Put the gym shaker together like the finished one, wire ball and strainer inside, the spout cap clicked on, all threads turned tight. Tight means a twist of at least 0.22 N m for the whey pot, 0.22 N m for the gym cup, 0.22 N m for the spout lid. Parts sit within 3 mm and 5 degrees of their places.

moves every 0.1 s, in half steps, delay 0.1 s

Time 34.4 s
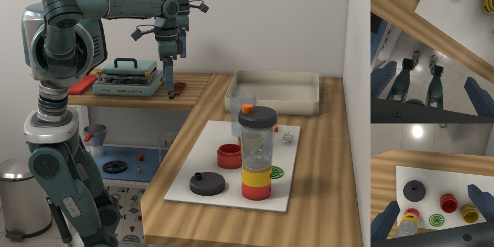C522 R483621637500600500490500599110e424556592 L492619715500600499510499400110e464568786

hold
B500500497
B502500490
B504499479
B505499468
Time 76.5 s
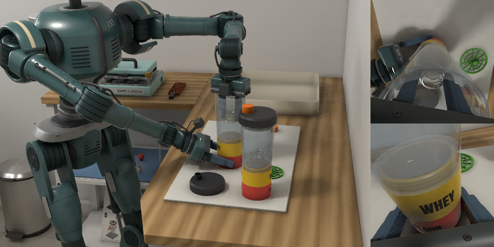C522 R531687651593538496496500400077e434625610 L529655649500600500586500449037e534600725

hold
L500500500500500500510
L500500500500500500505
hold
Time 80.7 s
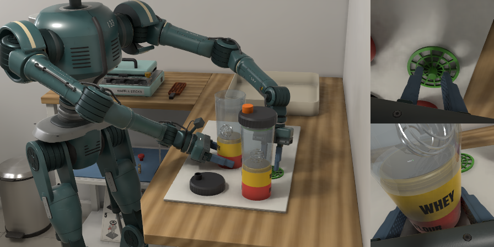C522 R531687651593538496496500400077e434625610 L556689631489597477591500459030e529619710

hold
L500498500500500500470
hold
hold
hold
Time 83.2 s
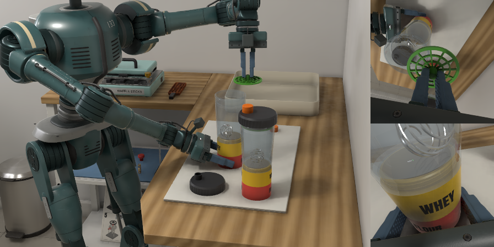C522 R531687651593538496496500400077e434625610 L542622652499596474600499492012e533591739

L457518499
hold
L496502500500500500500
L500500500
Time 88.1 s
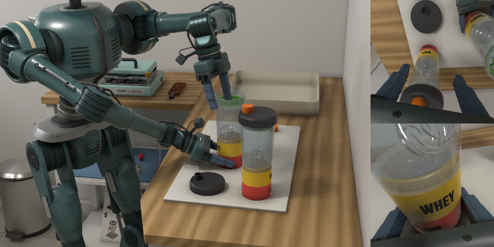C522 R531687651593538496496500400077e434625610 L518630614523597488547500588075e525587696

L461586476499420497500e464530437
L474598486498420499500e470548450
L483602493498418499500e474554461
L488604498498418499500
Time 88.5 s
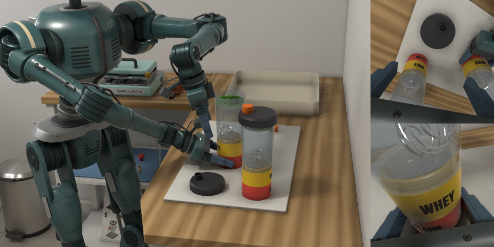C522 R531687651593538496496500400077e434625610 L510648609526596503492500600110e518593682

L489602499498422499500
L493598501500426500500
L496580503500438500500
L496558503498456499500
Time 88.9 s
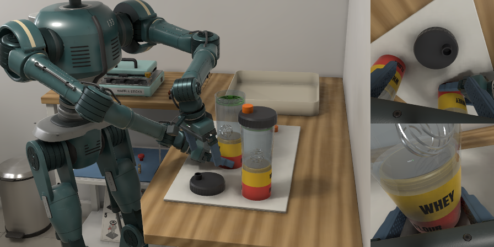C522 R531687651593538496496500400077e434625610 L508669609521596516441499581110e511605675

L499532502498474499500
hold
hold
hold
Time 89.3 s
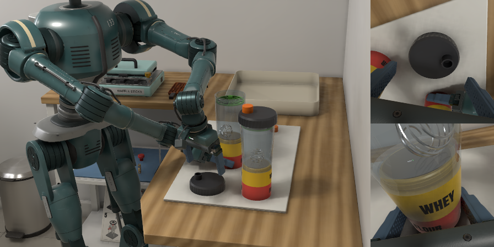C522 R531687651593538496496500400077e434625610 L508675610518596519428500570110e509610673

L500500500
L500502500
L500514500
L501526503
L502540505
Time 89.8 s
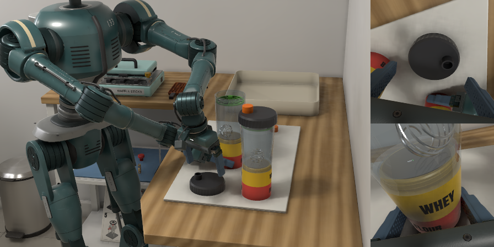C522 R531687651593538496496500400077e434625610 L508677610518597519429500570110e509610673

L505548507
L506550506
L504546505
L502536501
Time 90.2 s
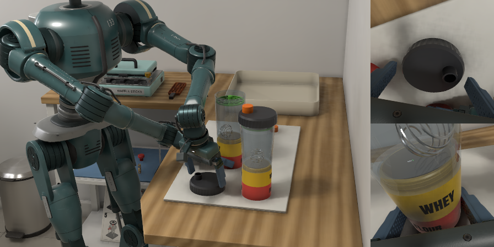C522 R531687651593538496496500400077e434625610 L509686611518597519429500570110e508615673

L502524501
L502510501
hold
L500500500
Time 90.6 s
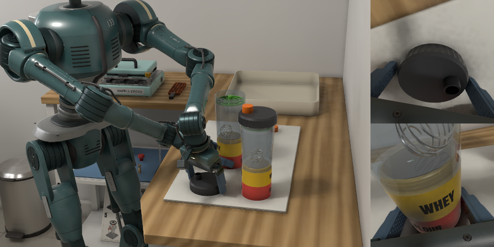C522 R531687651593538496496500400077e434625610 L509690611518597519429500570110e507617673

hold
L500500500500500500460
L500500500500500500460
L500500500500500500460
L500500500500500500490
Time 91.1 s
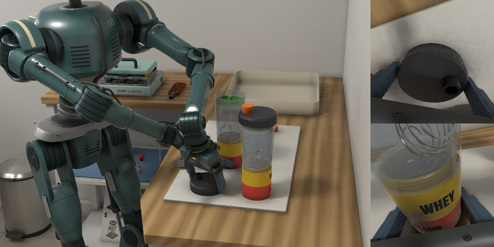C522 R531687651593538496496500400077e434625610 L509690611518597519429500570101e507617673

L500496500500502500490
L500470500500510500490
L502438501500522500500
L504406500499538502500
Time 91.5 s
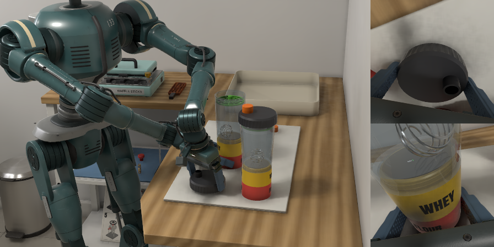C522 R531687651593538496496500400077e434625610 L509687611519597518432500573101e508616674

L504386502499552502500
L504378505500558500500
L504378509500560500500
L506378515502560501500
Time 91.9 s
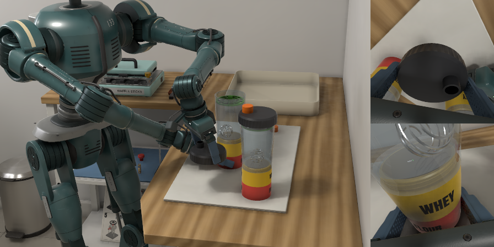C522 R531687651593538496496500400077e434625610 L510663612524597509463501593101e515604679

L508380518502558501500
L512384529502558501500
L515392540500558500500
L521406562500560500500
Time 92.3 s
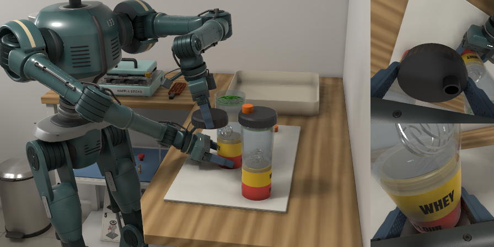C522 R531687651593538496496500400077e434625610 L512639617526597498505501600101e522591687

L527426581502560501500
L532460597502560501500
L535490608502558501500
L534508609502556501500
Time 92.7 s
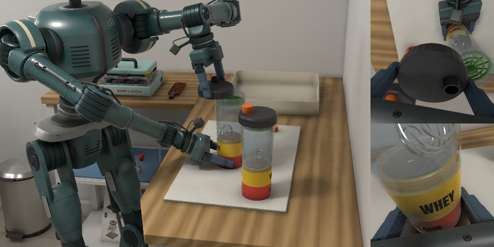C522 R531687651593538496496500400077e434625610 L518626634523596487547501588101e530585707

L531512599502552501500
L521510575502540501500
L514508549502526501500
L508504523500514500500
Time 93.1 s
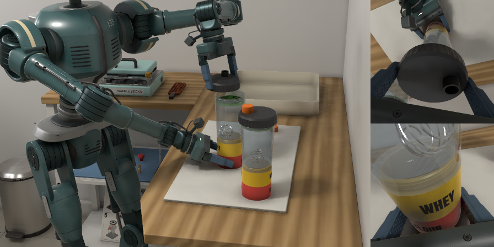C522 R531687651593538496496500400077e434625610 L523627652518597481573500568101e533590733

hold
hold
hold
hold
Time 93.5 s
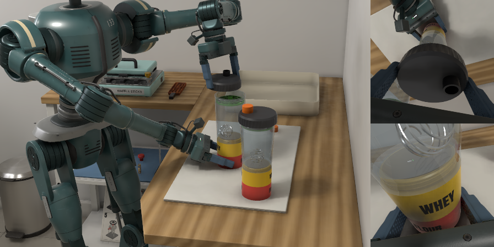C522 R531687651593538496496500400077e434625610 L524628654517596480576500565101e533590737

L509504487
L520508477
L522512473
L516514479
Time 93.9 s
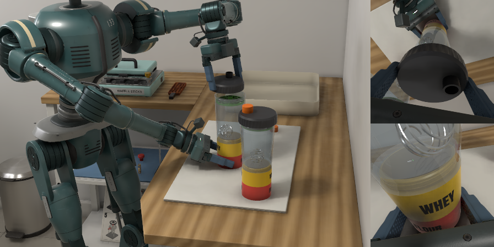C522 R531687651593538496496500400077e434625610 L527629651517597480575500566101e533591735

L508516489
L505518496
L501520498
L500520500e499500502
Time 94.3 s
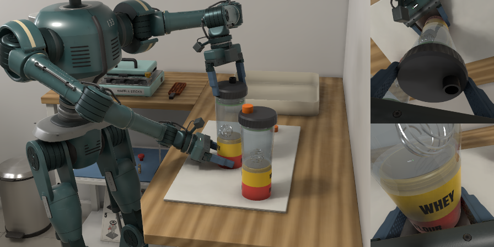C522 R531687651593538496496500400077e434625610 L528632649517596480575500566101e534592733

L499512502
hold
hold
hold
L500500500501500503510
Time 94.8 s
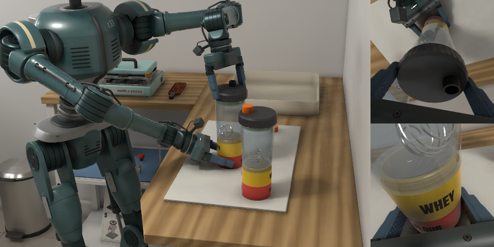C522 R531687651593538496496500400077e434625610 L528634649518596480575500566101e534592733

hold
hold
hold
L500500500502492501500
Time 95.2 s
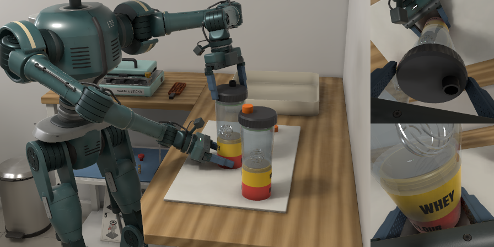C522 R531687651593538496496500400077e434625610 L528634649516597480575501566110e534592733

L500500500504480502500
L500500500505468503500
L500500500506458506500
L500502500507452508500
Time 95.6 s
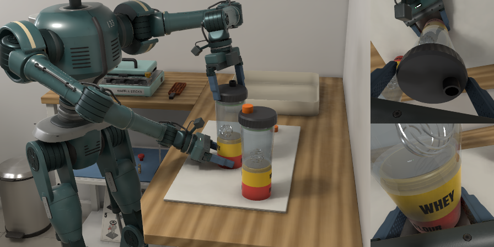C522 R531687651593538496496500400077e434625610 L528634649517597485564500577110e534592731

L500502500507448508500
L500502500506448510500
L500500500504450509500
L500500500503450511500
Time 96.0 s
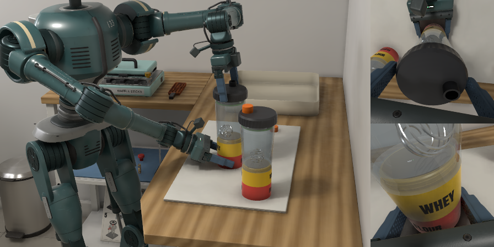C522 R531687651593538496496500400077e434625610 L528635649514599496531500595110e534591726

L500500500501448510500
L500502500501448510500
L500500500500450509500
L498500499499452511500
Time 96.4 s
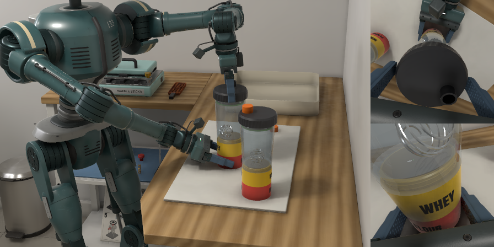C522 R531687651593538496496500400077e434625610 L528635649508600501499499600110e533592723

L498500499497452510500e500498500
L498502499498460508500
L500500500499472506500
L500500500498484504460
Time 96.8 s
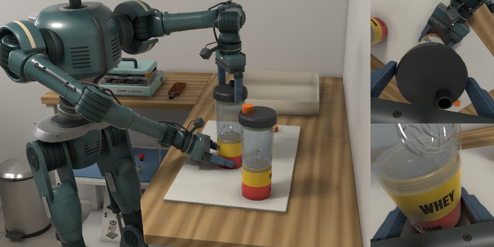C522 R531687651593538496496500400077e434625610 L528635649500600501465499594110e533592723

L500500500500494500460
L500500500500498500460
L500500500500500500490
L500500500500500500490
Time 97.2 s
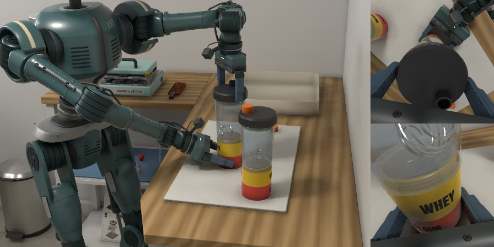C522 R531687651593538496496500400077e434625610 L528635649499600500460499592101e533592723

L500500500500500500490
hold
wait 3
L500502500500514500500
L500504500500536500500
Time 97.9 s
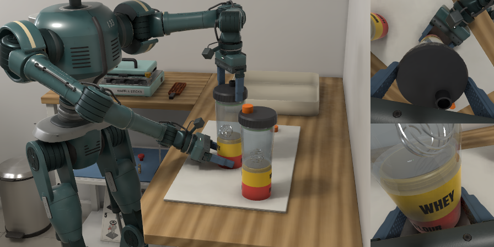C522 R531687651593538496496500400077e434625610 L528635649499600500460499592101e533592723

L500506500500560500500
L500506500500580500500
L500508500499594502500
L500506500499598502500
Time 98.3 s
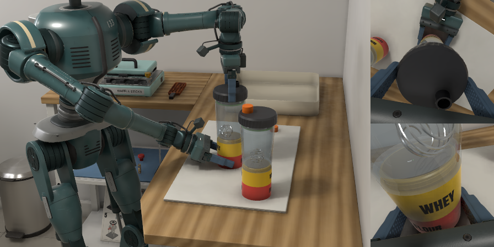C522 R531687651593538496496500400077e434625610 L528635649500600500505500600101e534592723

L500506500499600502500
L500506500499598502500
L498506499501598503500
L498506499500598504500
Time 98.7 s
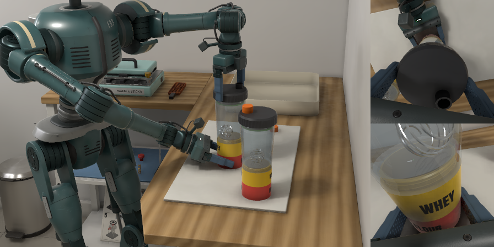C522 R531687651593538496496500400077e434625610 L528635649500600500568500573101e534594723

L498506499500600504500
L498506499500600504500
L498506499500600504500
L498506499500598504500
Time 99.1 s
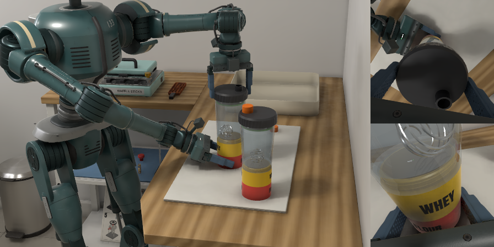C522 R531687651593538496496500400077e434625610 L528635649501600500599499512101e534594723

L497506501500598504500
L497506501502600505500
L497506501502600505500
L497506501503598504500
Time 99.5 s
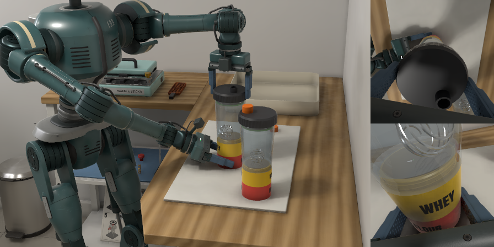C522 R531687651593538496496501400077e434625610 L528635649501600499584499445101e534595723

L497508501503598504500
L497508501503598504500
L497506501504600505500
L497506501504600505500
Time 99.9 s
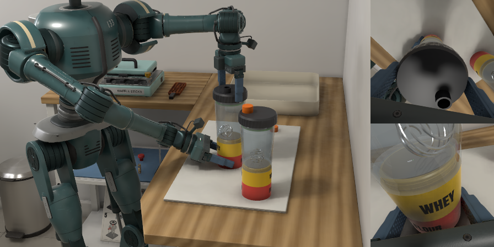C522 R531687651593537496496501400077e434625610 L528636649501600499529499404101e534596723

L499506502504598505500
L498508504503598504500
L498508504504596502500
L498506504504590502500
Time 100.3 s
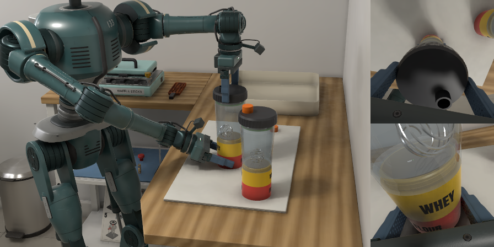C522 R531687651593537496496500400077e434625610 L528636649500600498461498408101e534597723

L499506502504578502500
L499508502504566502500
L499508502504552500500
L499506502504540500500
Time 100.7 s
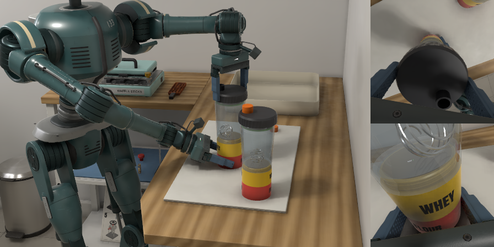C522 R531687651593537496495500400077e434625610 L528636648499600498421499439101e534598723

L499506502504528500500
L499506502504520500500
L499506502503512499500
hold
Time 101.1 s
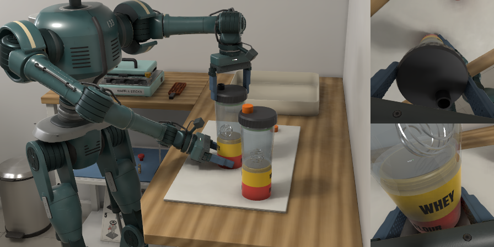C522 R531687651593537495495500400077e434625610 L528636648499600499412499452101e534598722

L499506502503504499500
hold
L500500500500500500510
hold
hold
